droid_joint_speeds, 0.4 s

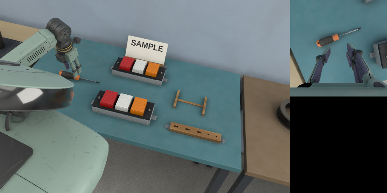R joints -86 97 70 100 86 95 -10, 677 299 105, 24 6 -97, -9 -99 -8, 48. Torso joints 609. Base. Camera -64 -344 894, 67 25 -70, 43 -90 10

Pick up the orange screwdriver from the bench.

[0.14, -0.09, -0.03, -0.66, -0.16, 0.15, 1.78, 0.60, 0.000, 0.000, 0.000, 0.000]
